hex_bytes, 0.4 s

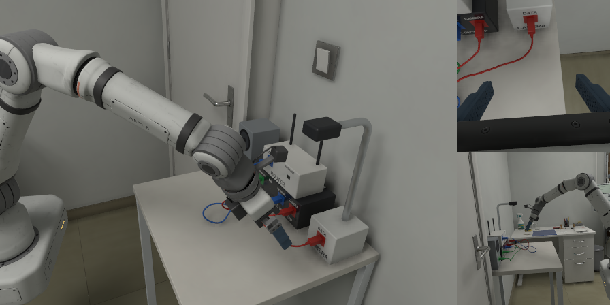R 100 461 543, 47 86 22, 44 0 -90, 110. Camera 605, 2 48 88, 100 -4 0

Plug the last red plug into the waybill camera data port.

done
